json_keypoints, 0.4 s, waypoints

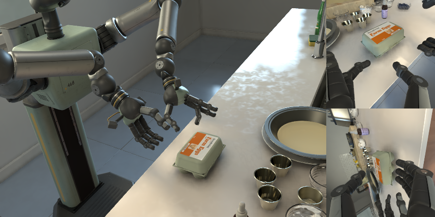R 616 -159 112, 85 -3 -53, -52 5 -85, 72, tips 0 -46 145, 23 44 147, 0 44 147, -23 44 147. L 634 -20 65, 65 -53 -54, -68 -73 -10, 52, tips 0 38 145, 23 -102 130, 0 -32 146, -23 -102 130. Camera 1072 -767 668, -49 69 -53, 84 53 -10
{"right": {"points": [513.9, -154.7, 174.6, 640.0, -161.1, 150.6, 591.9, -156.5, 72.5], "thumb": [0.0, -46.0, 145.2], "index": [23.0, 43.5, 146.5], "middle": [0.0, 43.5, 146.5], "ring": [-23.0, 43.5, 146.5]}, "left": {"points": [555.6, 44.1, 130.2, 609.1, -46.2, 61.7, 658.2, 6.5, 68.9], "thumb": [0.0, 38.4, 144.9], "index": [23.0, -102.0, 129.8], "middle": [0.0, -31.7, 146.2], "ring": [-23.0, -102.0, 129.8]}}

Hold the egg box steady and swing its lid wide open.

{"right": {"points": [514.1, -157.3, 163.0, 641.3, -157.7, 143.8, 595.5, -158.0, 63.4], "thumb": [0.0, -46.3, 145.3], "index": [23.0, 44.1, 146.5], "middle": [0.0, 44.1, 146.5], "ring": [-23.0, 44.1, 146.5]}, "left": {"points": [558.0, 44.5, 120.3, 609.3, -50.4, 55.0, 663.3, 4.1, 64.0], "thumb": [0.0, 38.2, 145.1], "index": [23.0, -103.4, 129.2], "middle": [0.0, -36.8, 146.7], "ring": [-23.0, -103.4, 129.2]}}
